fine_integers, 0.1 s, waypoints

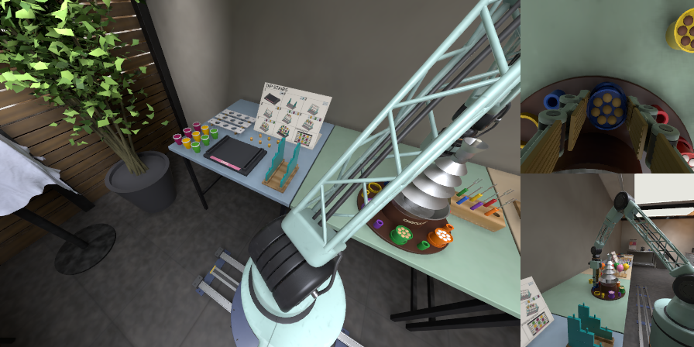R -302 -656 828, 0 0 -100, -100 3 0, 50. Base. Camera 21 141 1443, 35 -59 -73, -86 -51 0
-30248,-65564,82782,-21826,22576,12,4972,0,0,0

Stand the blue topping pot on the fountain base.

-30268,-65521,82383,-21958,22493,47,4735,6,0,0
